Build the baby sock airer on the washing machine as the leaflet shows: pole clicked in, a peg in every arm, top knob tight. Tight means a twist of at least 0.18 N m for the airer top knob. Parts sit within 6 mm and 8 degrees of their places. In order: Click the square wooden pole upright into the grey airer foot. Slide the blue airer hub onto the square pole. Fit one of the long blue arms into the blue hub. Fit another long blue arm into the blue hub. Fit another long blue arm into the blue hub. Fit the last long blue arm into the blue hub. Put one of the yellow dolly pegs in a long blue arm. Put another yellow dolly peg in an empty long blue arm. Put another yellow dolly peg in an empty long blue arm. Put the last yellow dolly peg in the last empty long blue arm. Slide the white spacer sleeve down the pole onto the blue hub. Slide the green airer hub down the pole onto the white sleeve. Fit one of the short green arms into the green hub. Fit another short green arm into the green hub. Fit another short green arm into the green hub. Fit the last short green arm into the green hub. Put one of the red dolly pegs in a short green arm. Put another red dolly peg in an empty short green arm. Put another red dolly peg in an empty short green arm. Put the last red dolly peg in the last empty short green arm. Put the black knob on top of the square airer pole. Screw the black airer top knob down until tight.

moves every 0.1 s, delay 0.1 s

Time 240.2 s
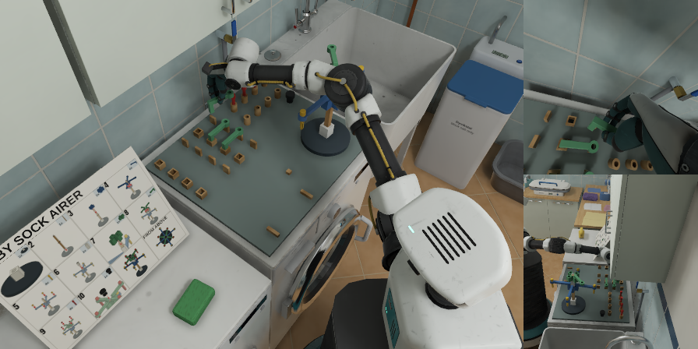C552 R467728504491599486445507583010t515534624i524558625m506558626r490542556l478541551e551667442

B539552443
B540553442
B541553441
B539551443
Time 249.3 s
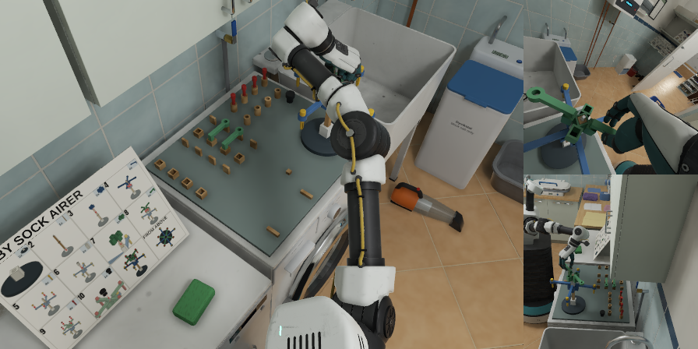C552 R552687478502599512600498498019t514528625i524562626m507562626r490543556l478541551e549657394

R498483499498486496500i500505500r500498507l501498506
R498488500497482495500l501499503
R498491500497481495500r500500503l500500503
R496494501497481495500t501501500m500499500r500500502l500500502
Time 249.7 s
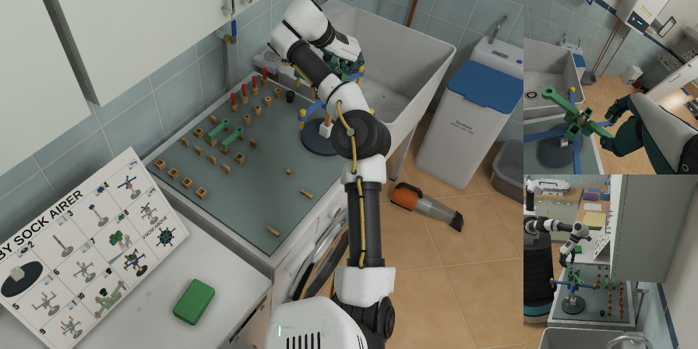C552 R551681479506599510598493517031t514524625i524569626m507570625r490540563l478540557e549654393

R494496501497482495500r500500502
R493497502497482494500r500500502
R493498502497481495500l501500501
R492500502497481495500r500500501
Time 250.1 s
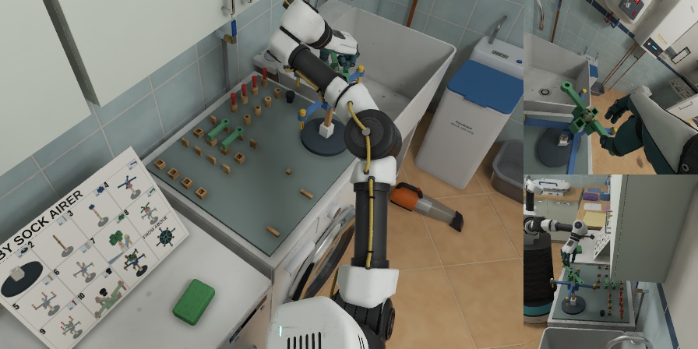C552 R548680480511599507590487542030t515524625i524569626m507569625r490541565l478540559e554654392

R491502502497481495500l500499501
R489503502497481495500
R487505502497481495500
R485507503497482495500
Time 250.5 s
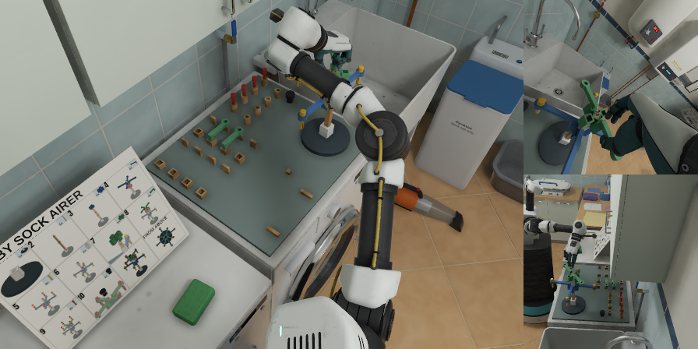C552 R544681482516598506574483565030t515524625i524569626m507569625r490540566l478539560e559655392

R482508503497482494500
R478510503497482494500
R475512504497481494500
R472514504497481495500
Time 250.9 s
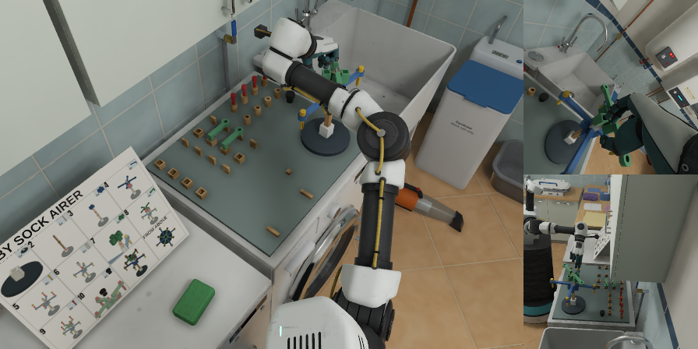C552 R537685484523597507554481582030t515524625i524569626m507569625r490540566l478539560e560656393

R469515504497482495500
R467516504497482494500
R465517504497482494500
R464519503497482495500
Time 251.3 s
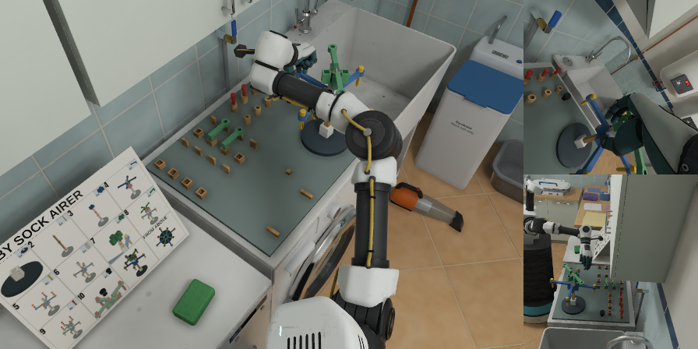C552 R524692487530595509529482594030t515524625i524569626m507569625r490540566l478539560e555655393

R463520503497481495500
R462520502497481495500
R462520502498481495500
R462521501498481495500
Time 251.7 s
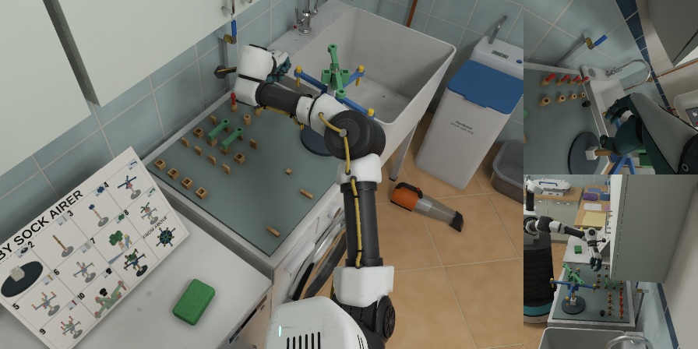C552 R508701488535593513502486599030t515524625i524569626m507569625r490540566l478539560e546655393

R463522501498481495500
R463521500498482495500
R463522500498481495500
R464522499499481495500
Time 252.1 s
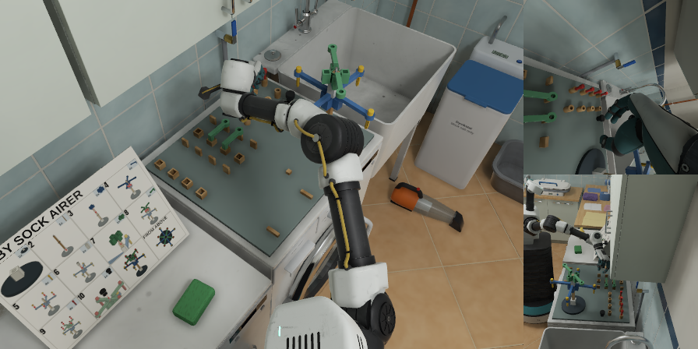C552 R493711489538591519475490596030t515524625i524569626m507569625r490540566l478539560e535656393

R465523499499481495500
R466523498499481495500
R467524498499481495500
R469525497500481495500
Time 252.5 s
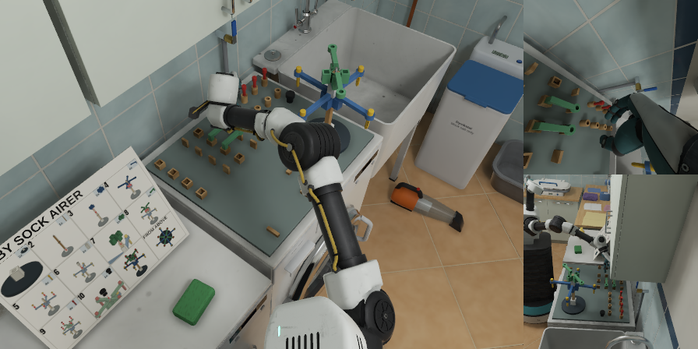C552 R478721490539588528450495586030t515524625i524569626m507569625r490540566l478539560e524660393

R472525497500481495500
R476524497500482496500
R480522497501483496500
R487518497501486497500
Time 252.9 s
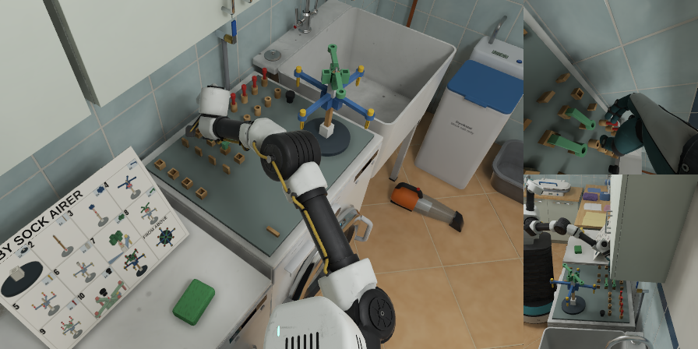C552 R467732490537585537429499571030t515524625i524569626m507569625r490540566l478539560e515666392

R493513497500490498500
R497505497500495499500
hold
hold
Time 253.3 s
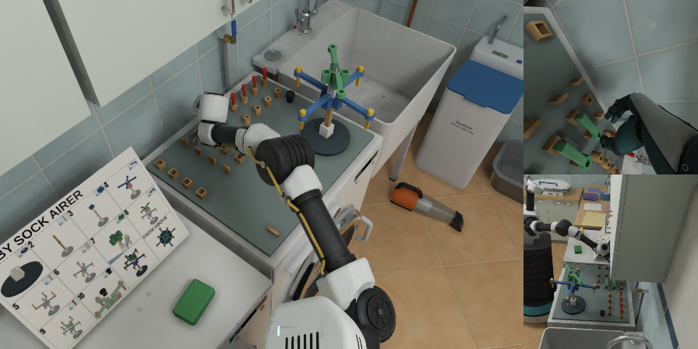C552 R463737490534584542421501562030t515524625i524569626m507569625r490540566l478539560e512670392

R502498497
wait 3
R502498497
hold
hold
R502507497
R502516496
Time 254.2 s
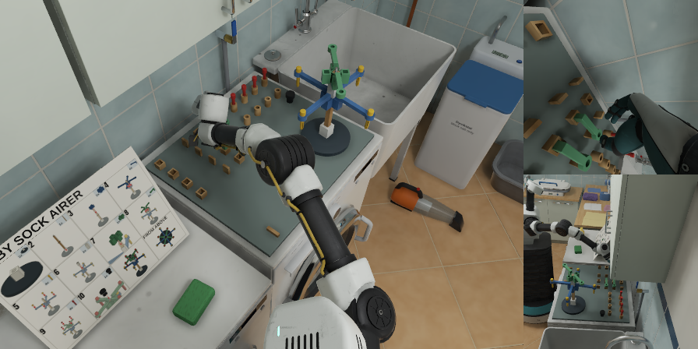C552 R464737490534584542421501562030t515524625i524569626m507569625r490540566l478539560e512670392

R502522496
R501521497
R502518498
R502514498
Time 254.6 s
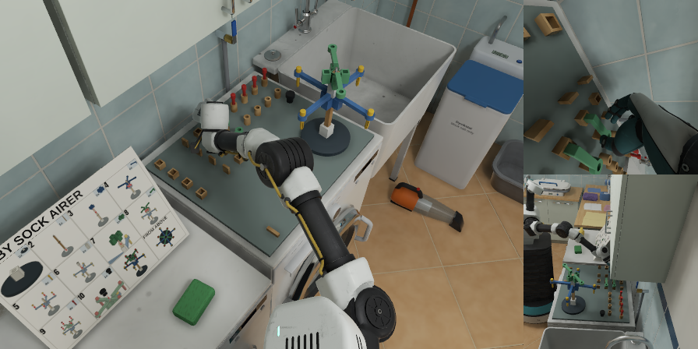C552 R464745490535584542421502562030t515524625i524569626m507569625r490540566l478539560e512674393

R501508497
hold
hold
hold
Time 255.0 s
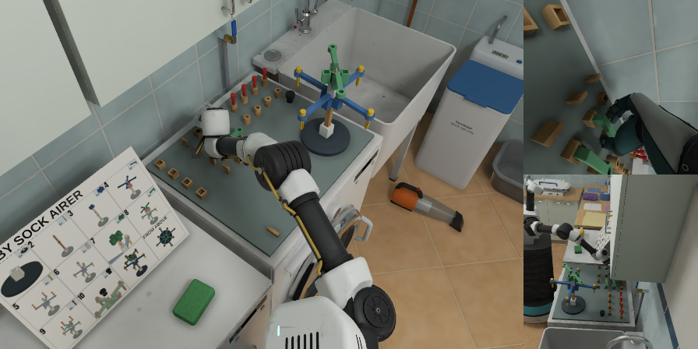C552 R464749490534584542421501562030t515524625i524569626m507569625r490540566l478539560e511676394

R502498497t500506500i500494500m500495500
hold
Rt500506500i500494500m500495500
Rt500505500i500494500m500495500
Rt500505500i500494500m500495500
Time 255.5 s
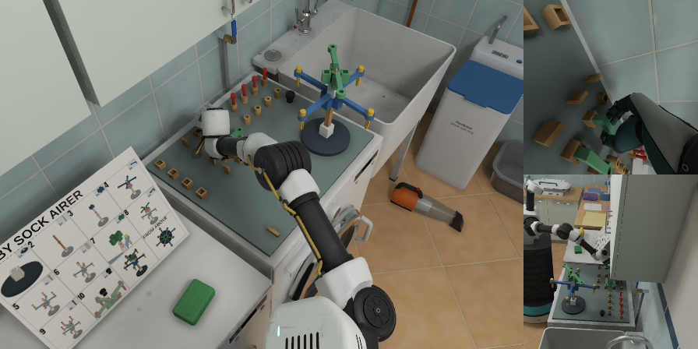C552 R464749490534584542421501562019t515530625i524563626m507564625r490540566l478539560e511676394

Rt500505500i500494500m500495500
Rt500501500i500499500m500494500
Rt500505499i499496499m500498499
Rt500510497i499494498m499497498r500500498l501501498
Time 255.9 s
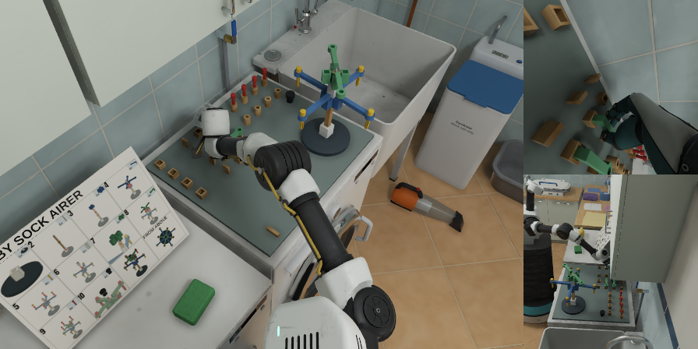C552 R464749490534584542421501562012t515533625i524560626m507559626r490540566l478539560e511676394

Rt501514495i498493497m499496497r500500497
R502495497r500500497l501501497
R502490497t501512496i499493497r500500497
R501484497m500495498r500500497l500500498
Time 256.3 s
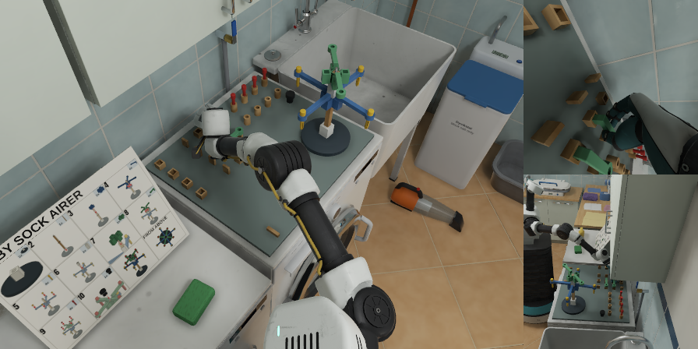C552 R464749490534584542421501562010t515535624i523559626m506559625r490541563l479540557e511676394

R501480497r500500497l500500498
R501478496
R502480496r500501497l500501498
R502485497
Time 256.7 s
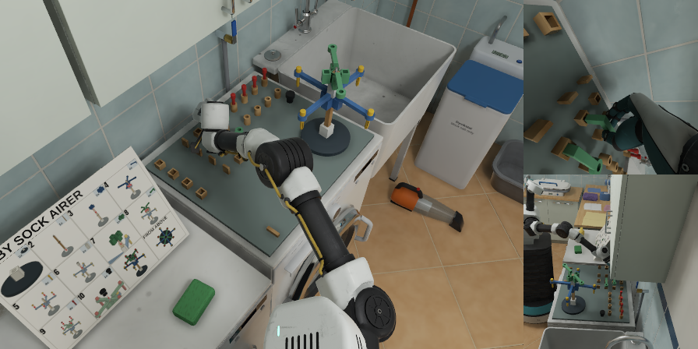C552 R464743490534584542421501562010t515535624i524559625m506559625r490540560l479540555e512673393

R501492497r500501497l500501498
hold
R501497497r500501498l500501498
hold
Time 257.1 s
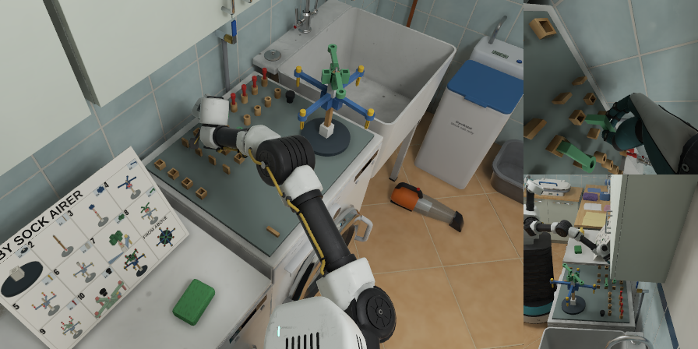C552 R464739490534584542421501562010t515535624i524559625m506559625r490542557l478541552e513671393

R503496497
R508488498500502500500
R515477499500505501500
R525465500500507501500
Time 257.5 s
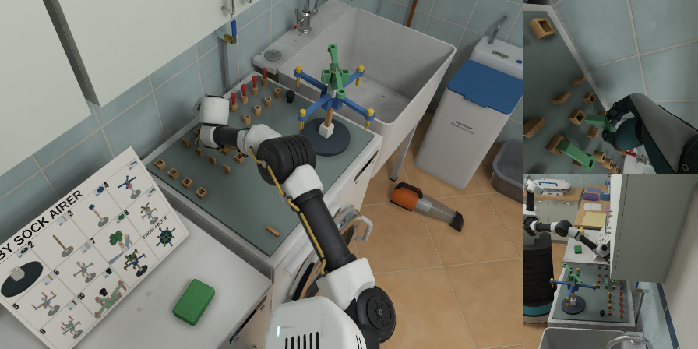C552 R465738490535584541422502562010t515535624i524559625m506559625r490542556l478542551e514670393

R534459501500508501500
R540457503500509500500
R543459503500510500500
R544460503500510500500
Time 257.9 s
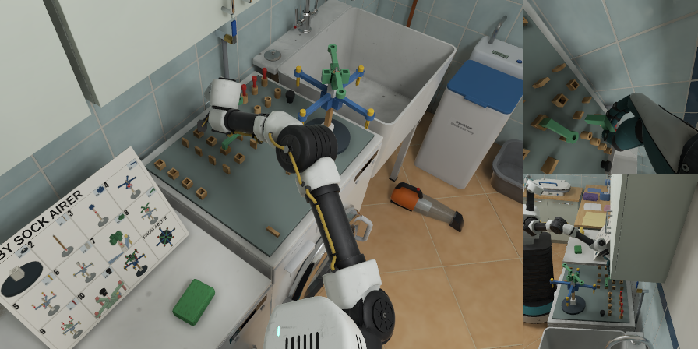C552 R477723492538585538429500570010t515535624i524559625m506559625r490542556l478542551e525662394

R544461503500509500500
R545462503500510500500
R546461503500510500500
R546462503500511500500
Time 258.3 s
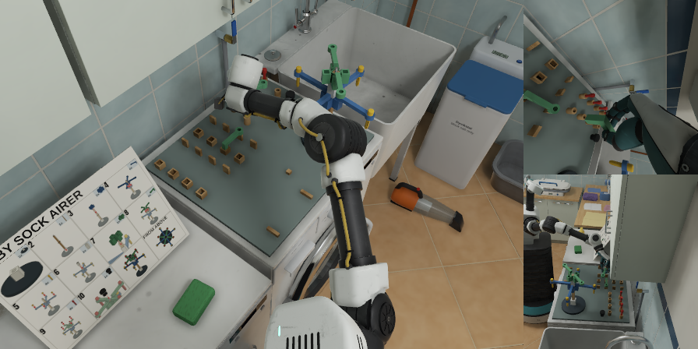C552 R494708494542585532439500579010t515535624i524559625m506559625r490542556l478542551e538657394

R546462502500511499500
R547463501501511499500
R547464499501511499500
R548465498501511500500
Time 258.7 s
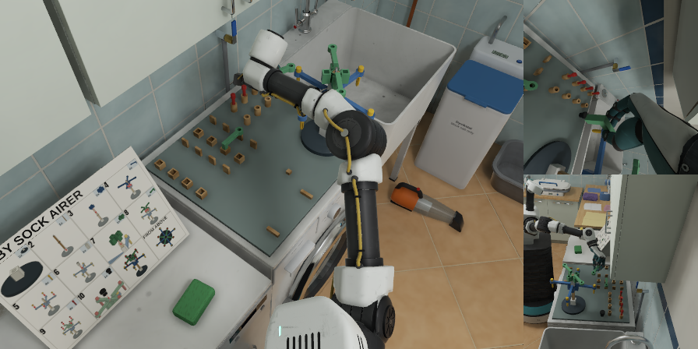C552 R513694496546585526452500587010t515535624i524559625m506559625r490542556l478542551e548655393

R548466497501512500500
R550468496501512499500
R551472495501512499500
R553476493501513499500
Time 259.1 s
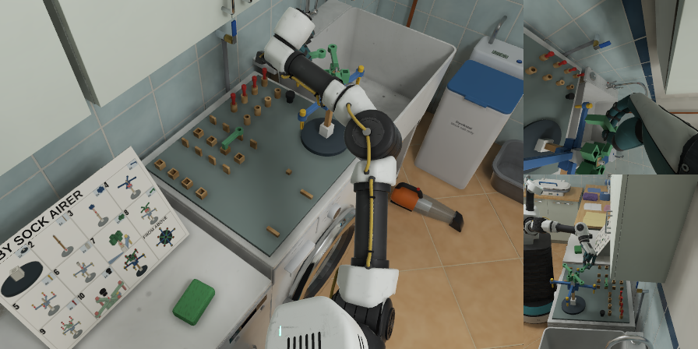C552 R533681495550585519466499594010t515535624i524559625m506559625r490542556l478542551e555654392

R554481492501514499500
R553492492500514499500
R549503493499514499500
R535513494499512498500
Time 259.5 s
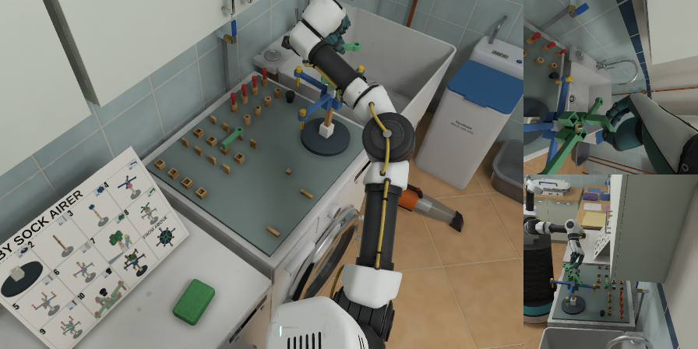C552 R554674493553584510484498599010t515535624i524559625m506559625r490542556l478542551e563657392

R520516496499509498500
R508511497
hold
hold
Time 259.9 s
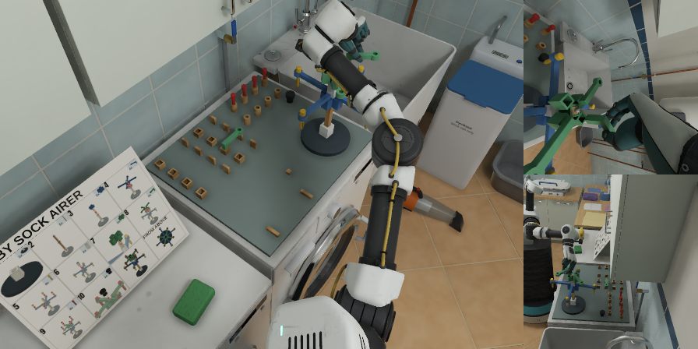C552 R564679492555583502497500600010t515535624i524559625m506559625r490542556l478542551e568663394

hold
hold
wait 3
R499499497
Rt502511496i498493498m499494497r499501500
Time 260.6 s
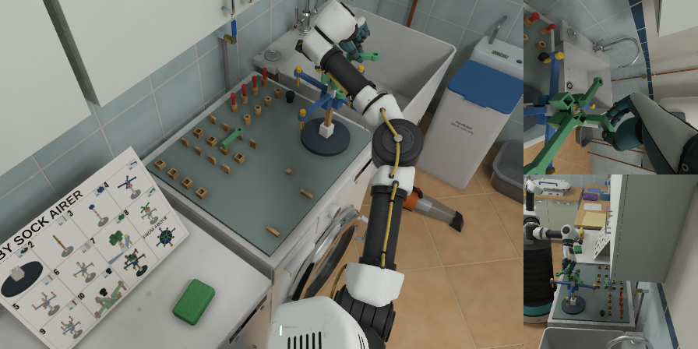C552 R564680492555583502497500600010t515535624i524559625m506559625r490542556l478542551e568663394

hold
R501498498
hold
R502500497501500502500
